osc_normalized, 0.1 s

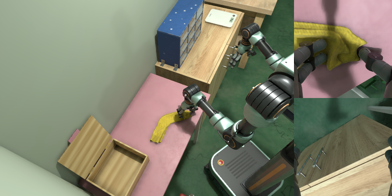R 475 -200 130, 0 0 -100, 0 100 0, 126, tips 0 -75 146, 12 74 147, -12 74 147. L 417 268 18, 3 7 -100, -34 -94 -8, 48, tips 0 33 145, 12 -32 147, -12 -33 147. Base. Camera -74 718 1246, 50 -22 -84, -54 -83 -11

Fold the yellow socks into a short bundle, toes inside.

[0.000, 0.000, 0.000, 0.000, 0.000, 0.000, -1.00, 0.000, 0.000, 0.000, 0.000, 0.000, 0.000, 0.000, 0.000, 0.000, 0.000, 0.000, 0.000, 0.000, 0.000, 0.000, 0.26, 0.000, -0.011, 0.003, 0.000, 0.013, 0.002, 0.000, 0.020, 0.000, 0.000, 0.000, 0.000]
